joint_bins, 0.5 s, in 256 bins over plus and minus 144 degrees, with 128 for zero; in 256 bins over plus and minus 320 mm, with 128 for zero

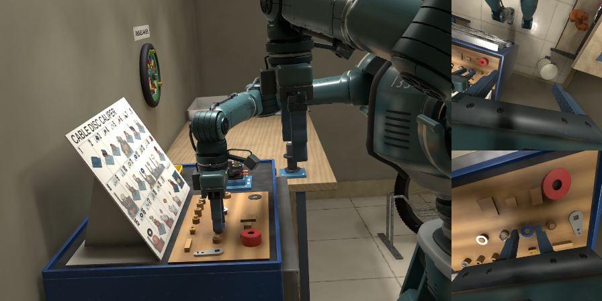R joints 83 28 -87 96 84 -90 73, 461 -85 33, 0 0 -100, 7 100 0, 34. L joints 132 50 -98 119 -54 99 -110, 326 183 263, 0 0 -100, 0 100 0, 110. Torso joints 459. Base. Camera 419 953 466, 1 -97 -26, -100 1 -8

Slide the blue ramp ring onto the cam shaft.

128 128 128 128 128 128 128 4 128 128 128 128 128 128 128 255 128 128 128 128
